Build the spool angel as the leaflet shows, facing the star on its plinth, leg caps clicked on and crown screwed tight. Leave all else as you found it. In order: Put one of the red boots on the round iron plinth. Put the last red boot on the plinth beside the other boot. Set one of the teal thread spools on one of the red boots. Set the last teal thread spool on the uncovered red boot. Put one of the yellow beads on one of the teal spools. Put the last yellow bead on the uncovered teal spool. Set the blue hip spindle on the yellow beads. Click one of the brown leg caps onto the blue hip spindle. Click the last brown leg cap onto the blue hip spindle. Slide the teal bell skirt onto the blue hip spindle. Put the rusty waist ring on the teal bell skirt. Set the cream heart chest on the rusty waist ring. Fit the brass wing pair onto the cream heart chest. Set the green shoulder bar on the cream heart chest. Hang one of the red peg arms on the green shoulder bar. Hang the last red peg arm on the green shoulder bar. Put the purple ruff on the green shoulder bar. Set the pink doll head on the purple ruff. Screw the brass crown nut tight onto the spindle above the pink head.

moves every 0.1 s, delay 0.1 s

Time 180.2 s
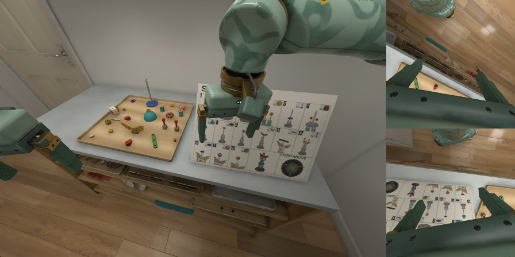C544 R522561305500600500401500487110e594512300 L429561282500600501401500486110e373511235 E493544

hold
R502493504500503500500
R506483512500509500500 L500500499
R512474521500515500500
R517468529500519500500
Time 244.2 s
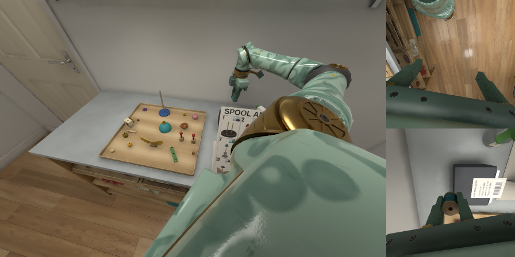C548 R559604397499600500507500400026e594547334 L406561217500600500444500417110e405513144 E445548

R568495501500508499500
R567496496500507499500e514501483
R567496491500507500500
R565497487500508500500
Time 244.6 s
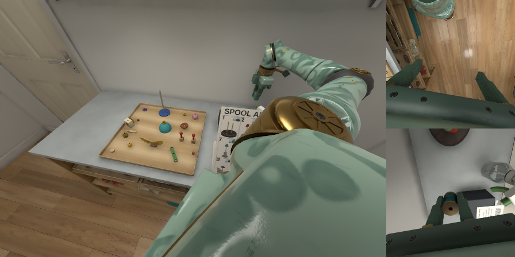C548 R587602397499600500497500400026e600547326 L406561217500600500444500417110e405513144 E445548

R565498483500508499500
R564499480500507499500e511499482
R558501481500507499500
R550505484500506500500
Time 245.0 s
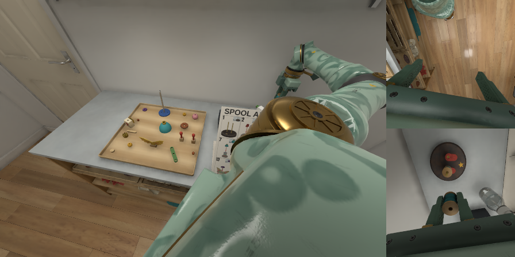C548 R613602390499600500486500401026e605546319 L406561217500600500444500417110e405513144 E445548

R532510490500504499500
R516513495
R504509498
R501504500
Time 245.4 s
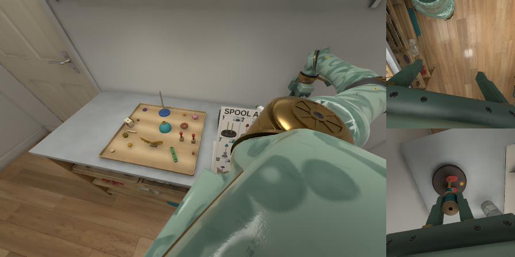C548 R625606386500600500481500402026e606547316 L406561217500600500444500417110e405513144 E445548

hold
hold
hold
Re500495499
R500499499e501486501
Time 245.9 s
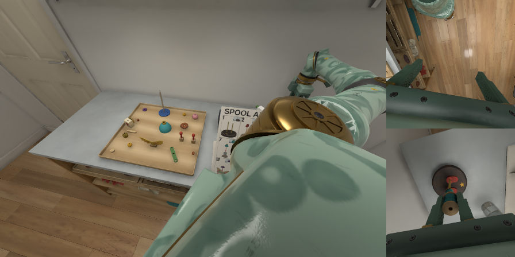C548 R625607386500600500481500402026e606547316 L406561217500600500444500417110e405513144 E445548

Re500478502
Re499478503
R500499500e497479504
Re496479505
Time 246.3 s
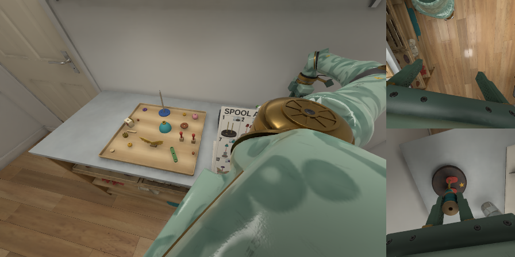C548 R625607386500600500481500402026e606540317 L406561217500600500444500417110e405513144 E445548

Re495480506
Re496485505
hold
hold
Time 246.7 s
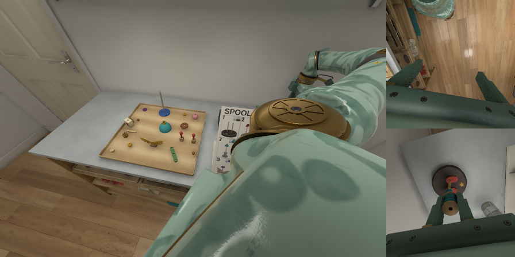C548 R625607386500600500481500402026e605532319 L406561217500600500444500417110e405513144 E445548

hold
hold
R501501499
R503503499
R503504499
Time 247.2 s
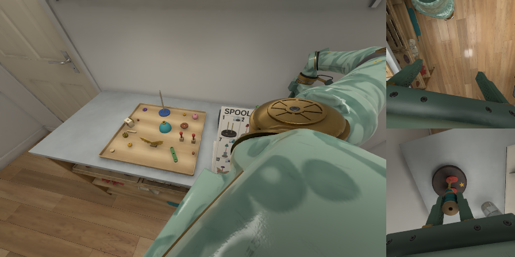C548 R625607386500600500481500402026e605532319 L406561217500600500444500417110e405513144 E445548

R503504500
R503504500
R503504499
R503504499
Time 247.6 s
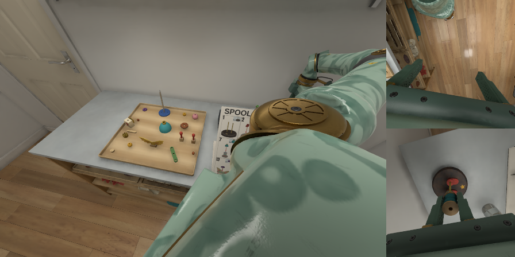C548 R627609386500600500481500402026e604533320 L406561217500600500444500417110e405513144 E445548

R503504499
R502504499
R501505499
R501505500
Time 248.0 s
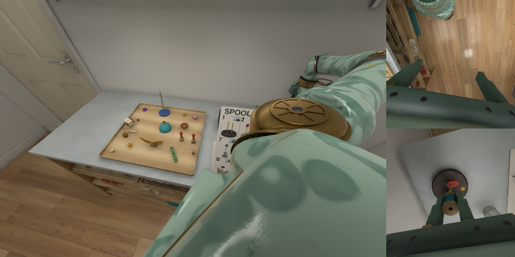C548 R628611386500600500481500402026e604534320 L406561217500600500444500417110e405513144 E445548

R501505500
R500505500
R499504500
R499502500
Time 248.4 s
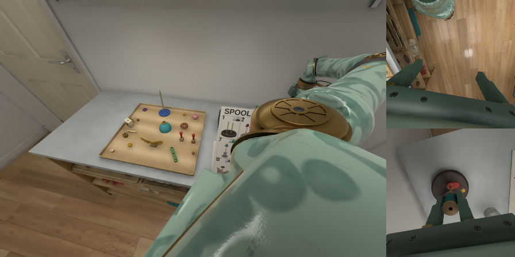C548 R628613386500600500481500402026e604536321 L406561217500600500444500417110e405513144 E445548

hold
hold
R499509500
R499518500
R499524500
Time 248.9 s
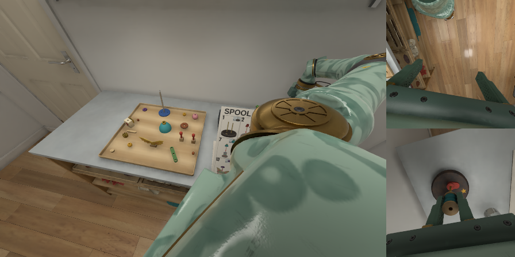C548 R628615386500600500481500402026e604537321 L406561217500600500444500417110e405513144 E445548

R499525500
R499524500
R500521500
R500515500
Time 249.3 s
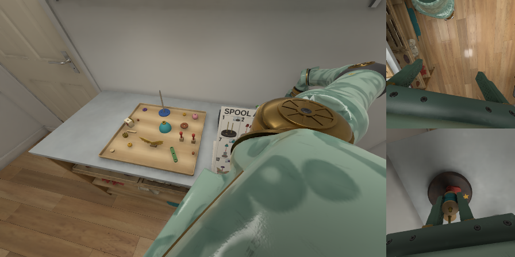C548 R628625386500600500481500402026e602542323 L406561217500600500444500417110e405513144 E445548

R500510500
hold
R500501500500500501510
R500500500500500501508
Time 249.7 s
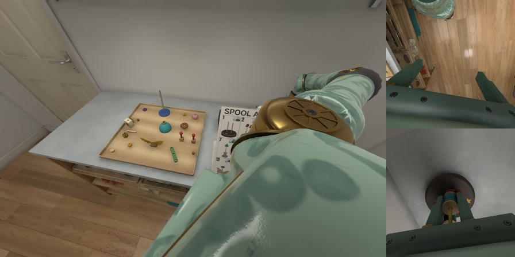C548 R628629386500600500481500402026e601545325 L406561217500600500444500417110e405513144 E445548

R500500499500500500500
R500500499
hold
hold
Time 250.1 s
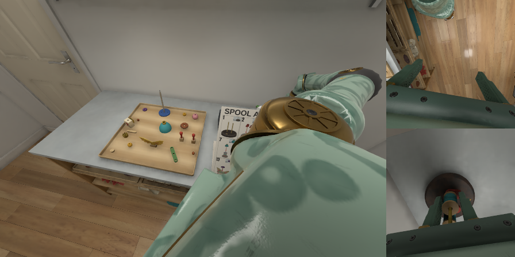C548 R628629386500600500481500402034e602545324 L406561217500600500444500417110e405513144 E445548

hold
R500492500
R500483500
R501476499
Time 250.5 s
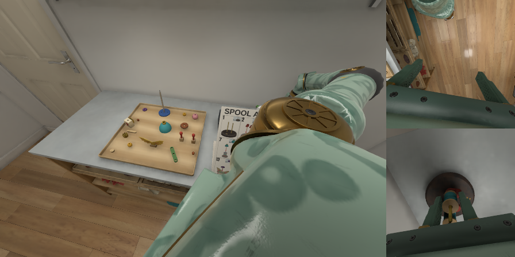C548 R628627386500600500481500402034e602545324 L406561217500600500444500417110e405513144 E445548

R500472500
R499464500e505481491
R494458502
R477461507500497500500
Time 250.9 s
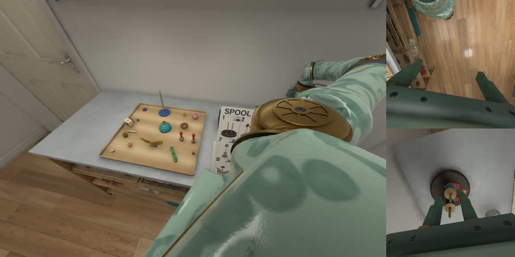C548 R627614386500600500481500402034e604537322 L406561217500600500444500417110e405513144 E445548

R461470512500495500500
R468483510
R486494505
R498500501
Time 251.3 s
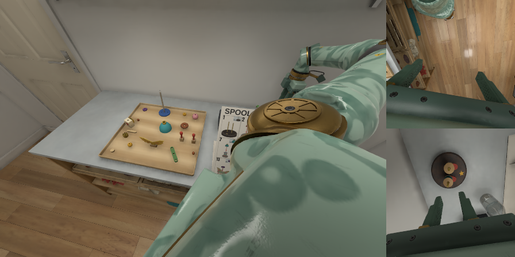C548 R616604389500600500485500401034e604529320 L406561217500600500444500417110e405513144 E445548

hold
hold
hold
Re503507497
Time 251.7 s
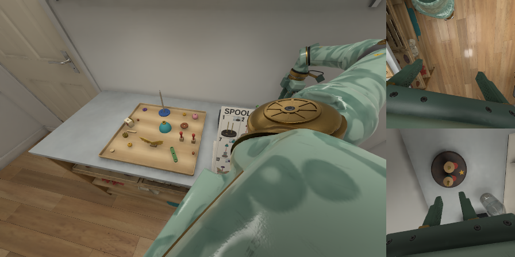C548 R616604390500600500485500401034e603529321 L406561217500600500444500417110e405513144 E445548

Re505514495
Re506520494
Re505521495
R500500500e504522496
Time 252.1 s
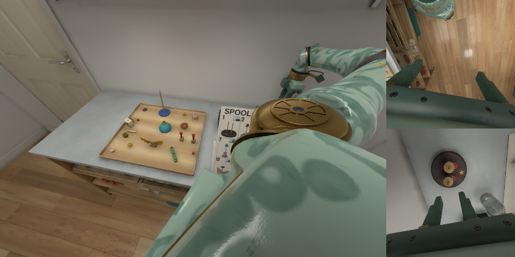C548 R616604390500600500485500401034e605534319 L406561217500600500444500417110e405513144 E445548

Re502520498
Re501521497
Re500523499
R499500500
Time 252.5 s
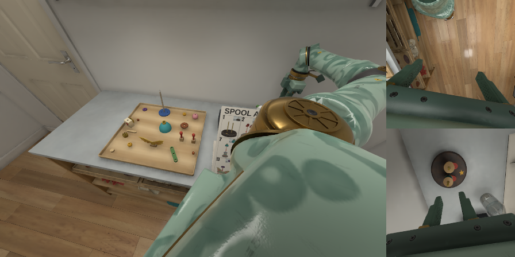C548 R616603389500600500485500401034e606542318 L406561217500600500444500417110e405513144 E445548

hold
hold
hold
R486499504500498500503
R470498509500496500500e496504508
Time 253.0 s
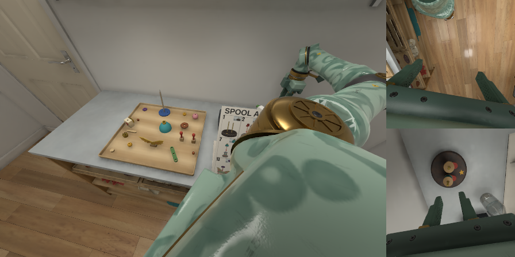C548 R616603389500600500485500401034e606545317 L406561217500600500444500417110e405513144 E445548

R453498514500494500500
R443498517500493500500
R437499518500493500500
R435500516500493501500
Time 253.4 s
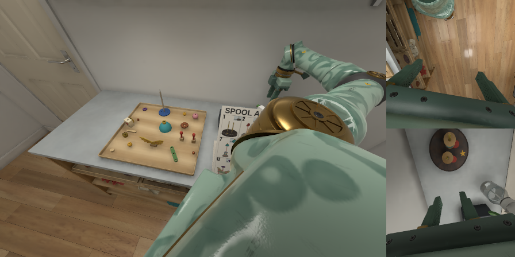C548 R599602394500600500493500400037e604546322 L406560217500600500444500417110e405512144 E445548

R433501514500492501500e482501524 Le499500500
R433502512500492501500e479501525
R433503509500492500500e476500526
R434505506500493500500
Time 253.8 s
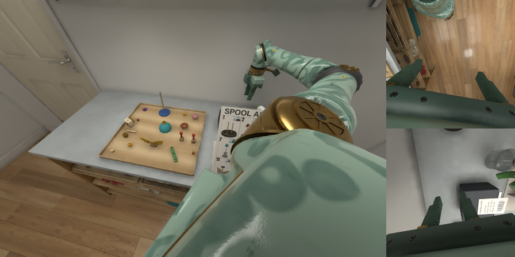C548 R571604401500600500504500400037e596546332 L406561217500600500444500417110e405513144 E445548

R432504502500492501500
R433505497500492501500
R434506491500492501500
R434506486500492500500
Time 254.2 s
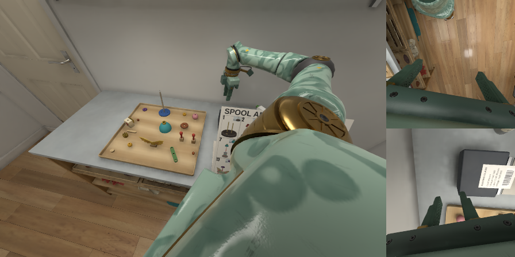C548 R543605401500600500515500401037e585544342 L406561217500600500444500417110e405513144 E445548

R435505482500492500500
R437504479500492501500
R438504475500493501500
R438504473500493501500
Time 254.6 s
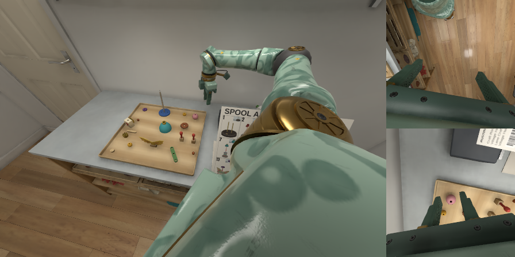C548 R516608394501600500526500403037e572541350 L406561217500600500444500417110e405513144 E445548

R439504471500492501500e460493515
R440504470500492501500
R441503469500492501500
R441504468499493500500
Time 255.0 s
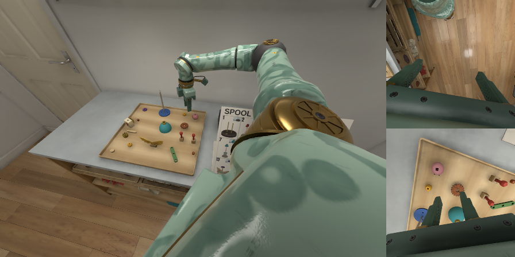C548 R490610382500600501536500407037e556538356 L406561217500600500444500417110e405513144 E445548

R441503468499493500500
R441503467500492501500
R441503467500492501500e447499498
R441504467500492501500
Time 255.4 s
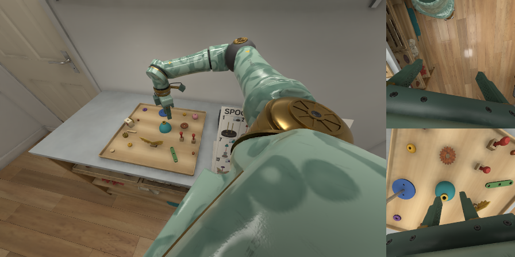C548 R466611369501600500546500411037e536538358 L406561217500600500444500417110e405513144 E445548

R441503468500493501500
R441503468500493501500
R441505468500492500500
R443508469500492501500
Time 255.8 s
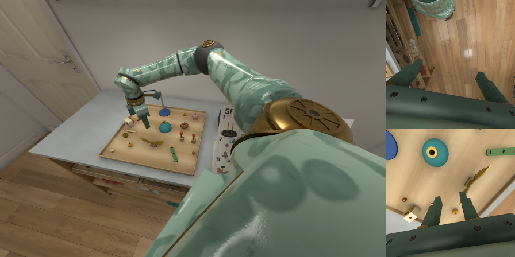C548 R442613355501600500555499417037e512539354 L406561217500600500444500417110e405513144 E445548

R454519474500494501500
R466529482501496501500
R482530491
R494523498500499501500
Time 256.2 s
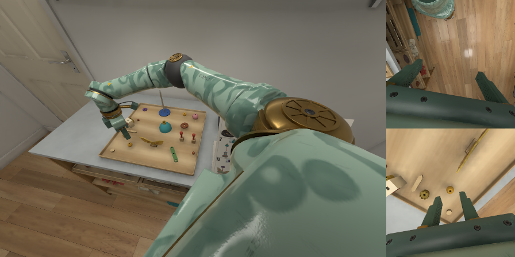C548 R422620343501600500563499422037e492545343 L406561217500600500444500417110e405513144 E445548

R501513501
hold
R501500501
hold
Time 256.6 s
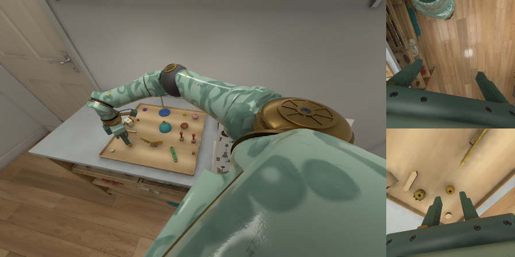C548 R420627342500600500563500423037e490550341 L406561217500600500444500417110e405513144 E445548

hold
hold
R501499501
hold
hold
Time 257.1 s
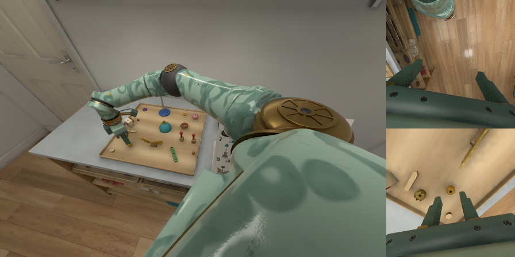C548 R420627343500600500563500423037e490550341 L406561217500600500444500417110e405513144 E445548

hold
R501510500
R502521500
R502524500
R500520500
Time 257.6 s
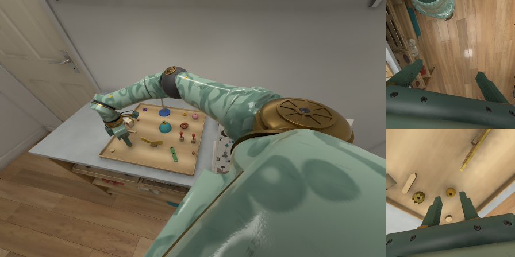C548 R421631343500600500563500423037e489552340 L406561217500600500444500417110e405513144 E445548

R500514499
R500509499
hold
R501501500
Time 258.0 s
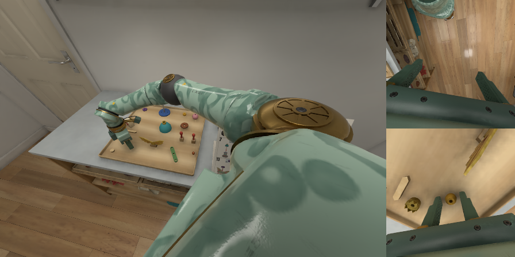C548 R421637343500600500563500423037e489556339 L406561217500600500444500417110e405513144 E445548

hold
R500499500500500500479
R500499500
hold
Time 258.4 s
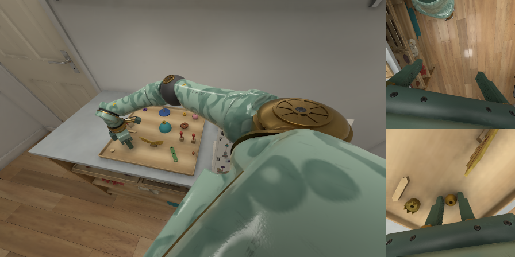C548 R421638343500600500563500423022e488557339 L406561217500600500444500417110e405513144 E445548

hold
R501495500
R501486500500500500493
R500477500500500500504
R500471500
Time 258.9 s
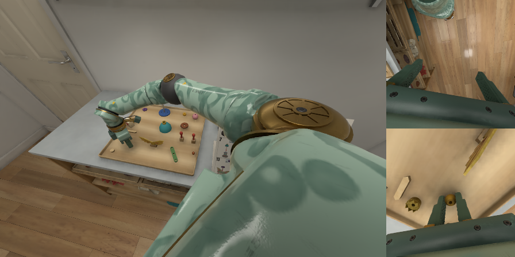C548 R421635343500600500563500423022e489555339 L406561217500600500444500417110e405513144 E445548

R500476499
R500487500
R501497500
hold
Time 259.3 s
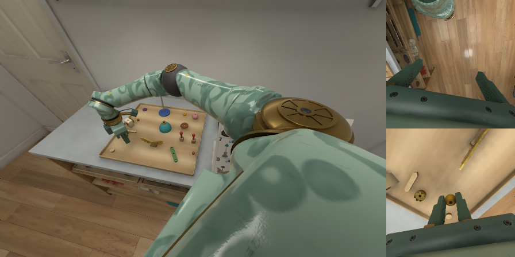C548 R421627343500600500563500423022e490550341 L406561217500600500444500417110e405513144 E445548

hold
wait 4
R500499499
hold
hold
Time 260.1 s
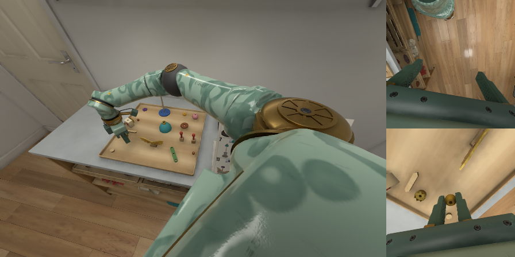C548 R421626343500600500563500423022e490550341 L406561217500600500444500417110e405513144 E445548

R500500500
hold
R500498500
R501486500
R504474501
R519468508500503500500
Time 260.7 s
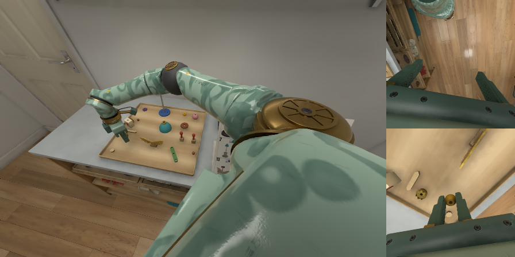C548 R421623343500600500563500423022e490548342 L406561217500600500444500417110e405513144 E445548

R537471516500505500500
R552480523500507500500
R559489526500507499500
R562494527499508499500e558490520
